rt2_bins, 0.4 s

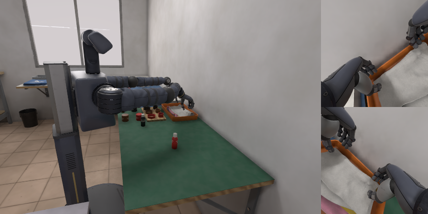R 749 48 77, 13 1 -99, 99 -7 12, 34, tips 15 22 124, 21 71 126, 4 71 125, -12 72 121, -27 74 109. L 810 210 80, 10 -7 -99, -93 35 -12, 34, tips 15 -22 125, 21 -71 125, 4 -71 125, -13 -72 121, -27 -74 109. Base. Camera -120 -930 522, 51 80 -33, 85 -53 3

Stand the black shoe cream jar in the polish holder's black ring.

0 128 127 129 128 128 128 163 128 128 128 128 128 128 128 128 128 128 128 128 128 128 128 128 128 129 128 128 128 165 128 128 128 128 128 128 128 128 128 128 128 128 128 128 128 128 128 128
